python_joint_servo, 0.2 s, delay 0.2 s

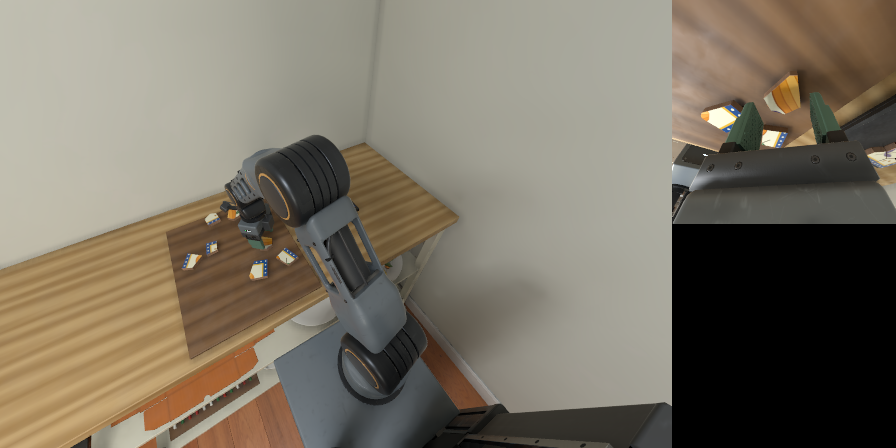R joints -12 30 102 0 48 144, 510 98 54, 0 0 -100, 75 -66 0, 59. Torso joints 462. Base. Camera 6 128 646, 56 -33 -76, -51 -86 0
arm.servo_j([-0.215, 0.521, 1.784, -0.003, 0.838, 2.508])
arm.gripper.move(0.059)
torso.move(0.462)
base.move(0.000, 0.000, 0.000)

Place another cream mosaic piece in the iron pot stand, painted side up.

arm.servo_j([-0.219, 0.523, 1.782, 0.002, 0.842, 2.510])
